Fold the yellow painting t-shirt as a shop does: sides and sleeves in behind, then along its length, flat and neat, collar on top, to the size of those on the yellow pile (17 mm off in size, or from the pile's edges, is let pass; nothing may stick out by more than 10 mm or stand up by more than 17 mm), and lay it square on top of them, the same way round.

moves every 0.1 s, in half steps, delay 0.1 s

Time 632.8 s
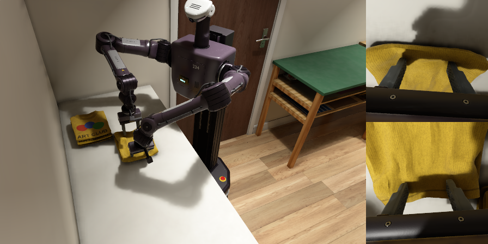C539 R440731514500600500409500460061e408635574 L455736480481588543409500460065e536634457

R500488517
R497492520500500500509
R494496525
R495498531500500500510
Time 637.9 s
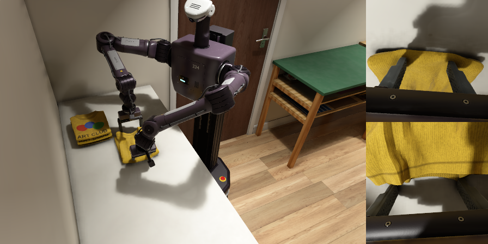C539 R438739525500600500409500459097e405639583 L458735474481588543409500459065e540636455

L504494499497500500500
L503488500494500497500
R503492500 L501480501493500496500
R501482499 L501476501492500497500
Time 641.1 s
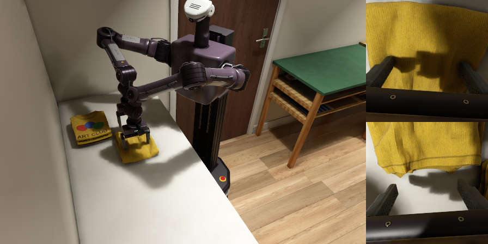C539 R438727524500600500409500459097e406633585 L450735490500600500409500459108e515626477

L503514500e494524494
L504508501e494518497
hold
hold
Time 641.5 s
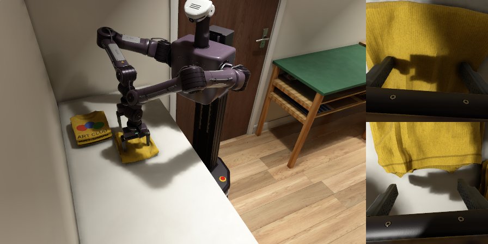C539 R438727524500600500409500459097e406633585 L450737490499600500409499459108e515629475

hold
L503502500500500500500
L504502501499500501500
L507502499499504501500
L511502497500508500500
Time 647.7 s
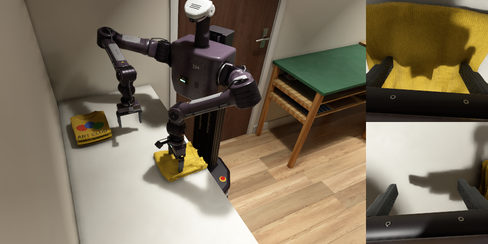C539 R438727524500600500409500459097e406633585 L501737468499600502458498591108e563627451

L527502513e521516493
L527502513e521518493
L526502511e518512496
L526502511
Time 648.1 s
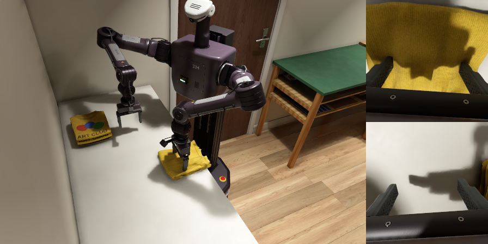C539 R438727524500600500409500459097e406633585 L506737470499600502458498591108e568629450

L523502511
L520502508
L517502508
L513502507
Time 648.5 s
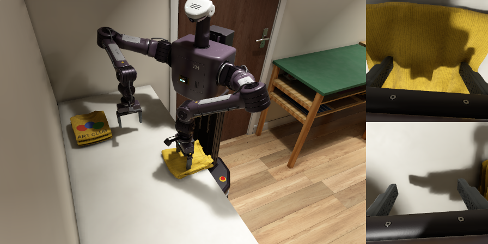C539 R438727524500600500409500459097e406633585 L509737472499600502458498591108e571629450

L510502504
hold
hold
hold
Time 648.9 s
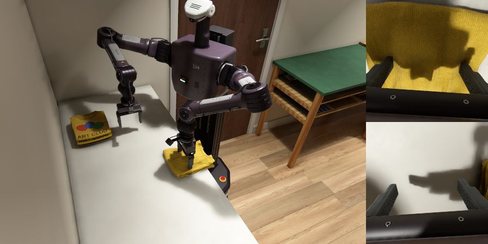C539 R438727524500600500409500459097e406633585 L510737472499600502458498591108e572629450

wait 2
L503486503
L503468503
L503458503500496500500
L503456503500488500496
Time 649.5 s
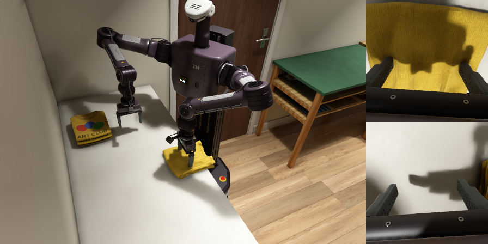C539 R438727524500600501409500459097e406633585 L511730473499600502456498590108e574627451

L501460501500478500497
L503464503500470500494
L506472503500470500500
L506482503500472500494
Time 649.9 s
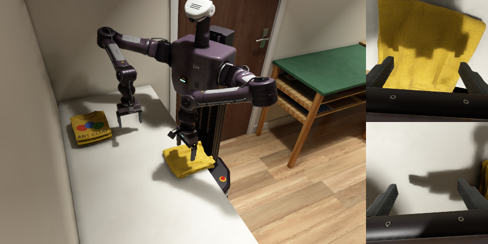C539 R438727524500600500409500459097e406633585 L511723473498600502440498580104e577625452

L504490501500476500500
L503494503500484500500
L503498503500492500500
hold
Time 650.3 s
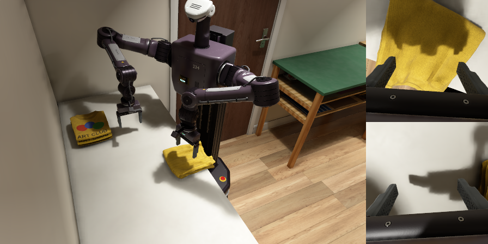C539 R438727524500600501409500459097e406633585 L512722473498600501430498571099e579625452

hold
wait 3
B497501500
B490504499
B481508497
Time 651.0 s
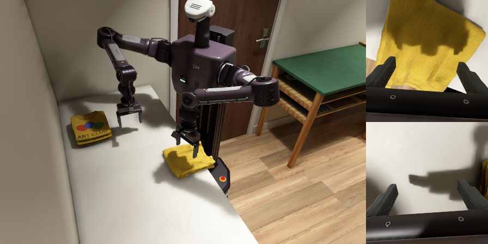C539 R439727525500600501409501460097e408633586 L513722474499600502430498571099e580625453

B472512496
L507496504500500500500 B463516496
B456519495
B450521494
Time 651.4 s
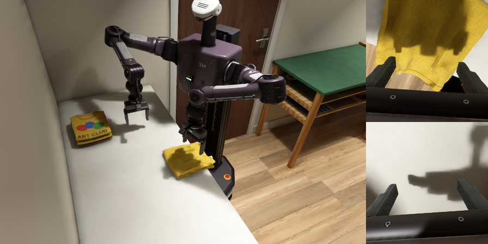C539 R451727533500600500408500461097e423633597 L524722481499600502431498572099e593625461

B446523494
B442524493
B440525493
B439526493
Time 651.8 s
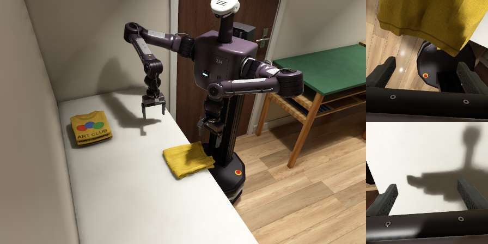C539 R473727548500600501407500463097e447633613 L545722495499600502432498573099e614625474

B439526493
L501500499 B440525492
B444524493
B448522494
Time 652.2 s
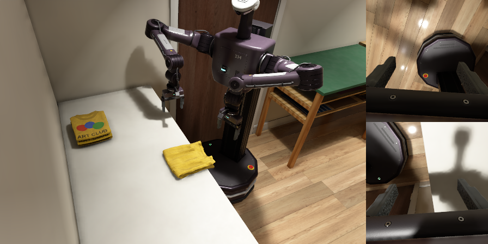C539 R499726564500600501406500465097e473633629 L569722509499600502434498575099e637625486

B454520494
B461517495
B468514496
B476510497
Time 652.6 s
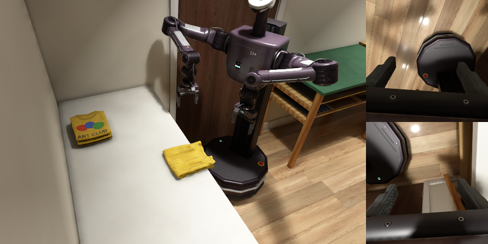C539 R519726576500600501406500466097e491633639 L588722520499600502435498576099e653625494

B485506498
B493502500
hold
hold
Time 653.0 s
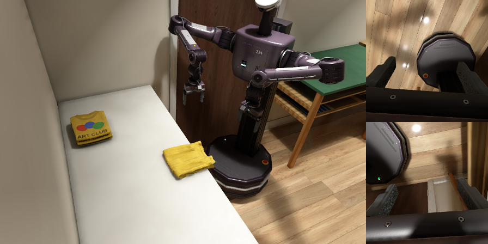C539 R522727579500600501406500466097e495633642 L592722522499600502435498576099e656625496

hold
hold
hold
hold
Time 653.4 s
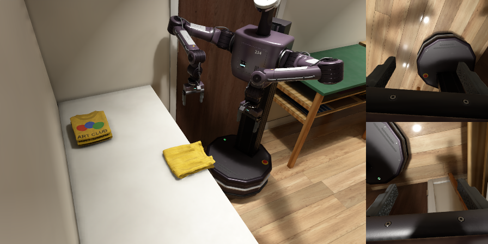C539 R522727579500600501406500466097e495633642 L592722522499600502435498576099e656625496

hold
hold
R501502501 L501502501
R501512501e500514497 L501512501e497514500
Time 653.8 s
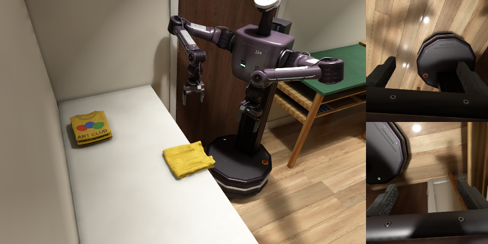C539 R522727579500600501406500466097e495634642 L592722522499600502435498576099e656625496

R501528501e500530497 L501528501e497530500
R501540501e500542497 L501542501e497542500
R501550501e499548496 L501550501e496548499
R501552501e499548496 L501550501e496548499
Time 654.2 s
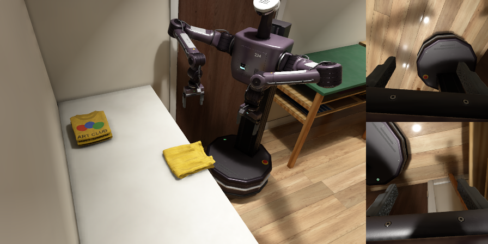C539 R522734579500600501406500466097e495642642 L592730522499600502435498576099e656633496

R501544501e499544496 L501544501e496546499
R501536501e500540497 L501538501e499542499
R501536501e500538497 L501536501e500540500
R501538501e500540497 L501538501e497540500
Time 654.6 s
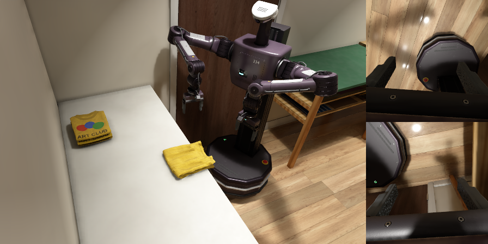C539 R522744579500600501406500466097e495651642 L592740522499600502435498576099e656643496

R501536501e500540497 L501538501e497540500
R501528501e500536500 L501528501e501536501
R501514501e501522501 L501512501e503522503
hold
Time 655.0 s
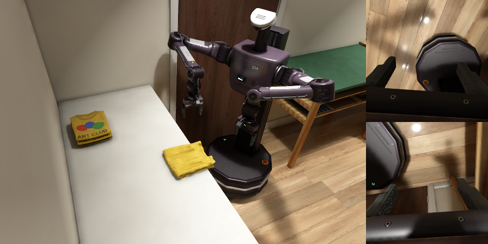C539 R522752579500600501406500466097e495658642 L592747522499600502435498576099e657650496

hold
hold
hold
R507498490499498501500 L499500496500496503500
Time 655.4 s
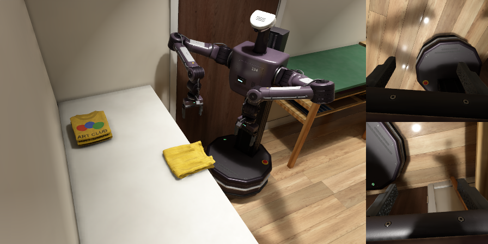C539 R522751579500600500406500466097e495658642 L592747522499600502435498576099e657650496

R513496479497494503500 L497498492501490504500
R514496472499494504500 L497496489503486506500
R515496470499494504503 L494496489504486507503
R517494466499492504500 L493496487503484508500
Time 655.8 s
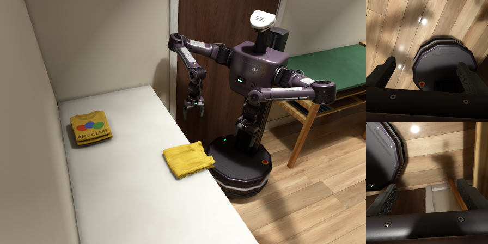C539 R525751573497600499407497462097e496657635 L591746520495600504429494570099e660651496

R517494463497490503504 L491496486503482508500
R520494463496490504500 L490496484504480510500
R518494462497490506505 L490494484504480510504
R520494460497488506500e514486452 L490494484504478510500
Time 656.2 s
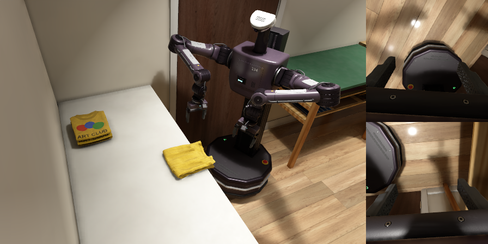C539 R528750565495600497410494456097e498656626 L589746517488599505421487560103e666654496

R520494460497488506507e518476453 L489494480506476511500
R518494459497488506500e518478456 L487496479506476511500
R517492457494488506500 L486496480504474513503
R514494463494486509500 L484494482504472513500
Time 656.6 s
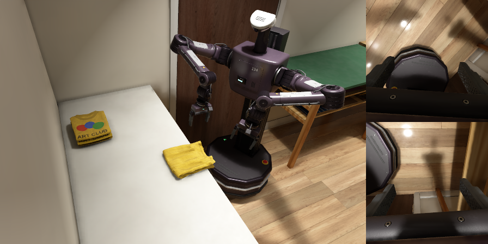C539 R532748555490599494416488448104e502651616 L585745511477597506412477541106e672657497

R513494465492486511500 L484494482506472514500
R511494463486488514500 L483494480506472514500
R510492465483490517503 L482494479506470514503
R510492467482490518500 L480496480506468514500
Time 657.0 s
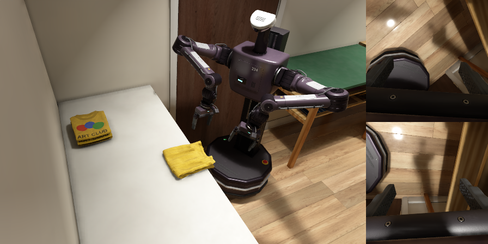C539 R535747546481597484423475442104e505650609 L582744506466594504408466520109e677661497

R508492469482488518500 L477496480506468514500e510508501
R507492467482488518500 L477496480503470517500e511508503
R505492469480488520504 L476496479500472520500
R507492470480488520500 L477498480496472521500
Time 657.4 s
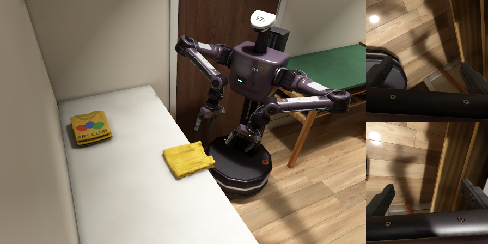C539 R536746539471591470432458440108e509648603 L577743502456590498410456499109e680663498

R506492472480488520500 L474496480492472523500
R504492473480488520500 L474496480492472523500
R503492475480488520500e527494470 L476496479493472524500
R503492475480488520500 L477498480493472524500
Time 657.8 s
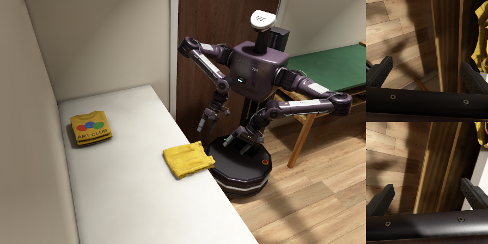C539 R538744533461580454445440442108e514647597 L571743497443581483421441483109e683667498

R503492477482490518500 L479498482493474521500
R501496487489494511500 L487496490496484513500
hold
L499498501499498501500
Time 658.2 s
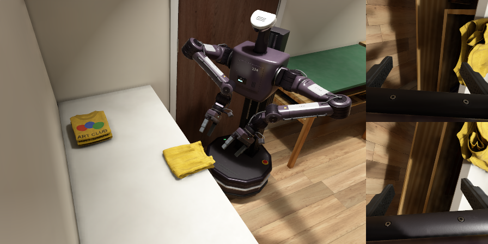C539 R538743528456570443456428446108e517648593 L568743493437572471433431474109e683669498

hold
hold
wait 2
R499498504
R497500503 L499498501
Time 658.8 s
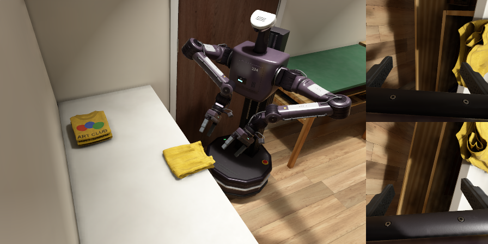C539 R538743528456570444456428446108e517648594 L568743493437572470433430474109e683669498

R497500503
hold
hold
hold
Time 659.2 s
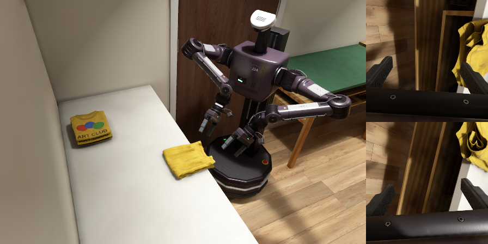C539 R537743528456570444456428446108e517648594 L568743493437572470433430474109e682669498

R500496492490496507500 L490498493497490508500
R500494480482494516500 L480496483493478518500
R498494476479494516500 L477496480493472521500
R497492477477494514500 L479496482493474521500e472506489
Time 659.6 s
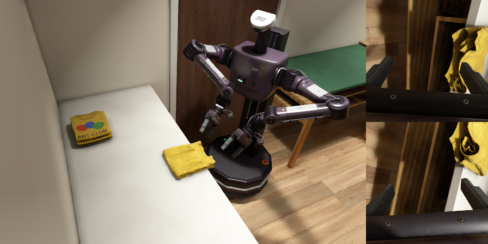C539 R537743524453559435464420453108e520649590 L564742490435564459445423468109e680671497

R496492479477494514500 L479494482487478521500
R496492479477494514500 L479492485485484521500
R496492482480494514500 L480494486483486520500e476524490
R496492482480494514500e520516477 L479492485482488521500e470532490
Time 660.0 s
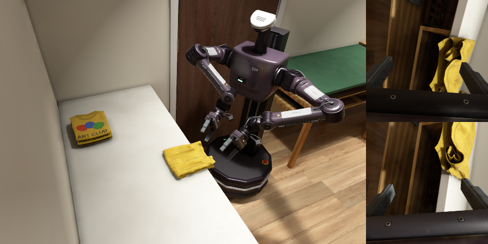C539 R536741519451542424476409465108e524653585 L560741486433548444462412470109e674674495

R496492482480494511500e515522479 L477492486482488521500e458532489
R496494484480496511500e500534489 L480492486482488518500e443530489
R494494489483496511500e486540497 L479490490482490518500e436532490
R494494489484496510500e484532501 L480490492483490517500e433534493
